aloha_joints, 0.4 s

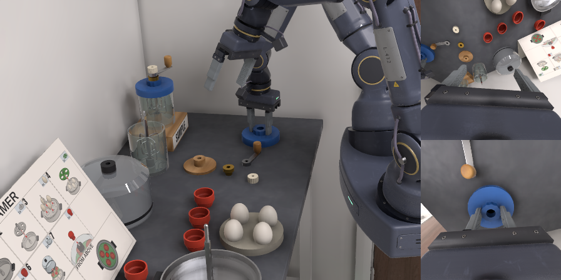R joints 27 28 -10 116 -26 27 -72, 340 -407 33, 0 0 -100, 84 -53 0, 42. L joints -62 34 -15 86 -25 60 14, 439 -97 318, 41 -2 -91, 63 73 27, 110. Torso joints 578. Base. Camera 479 1388 951, 0 -89 -47, -100 3 -7
[-1.077, 0.598, -0.267, 1.500, -0.437, 1.055, 0.238, 1.00, 0.478, 0.484, -0.176, 2.022, -0.445, 0.472, -1.252, 0.38, 0.578, 0.000, 0.000, 0.000]

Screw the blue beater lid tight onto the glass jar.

[-1.088, 0.631, -0.271, 1.506, -0.482, 1.024, 0.218, 1.00, 0.448, 0.370, -0.142, 2.006, -0.420, 0.615, -1.274, 0.29, 0.578, 0.000, 0.000, 0.000]
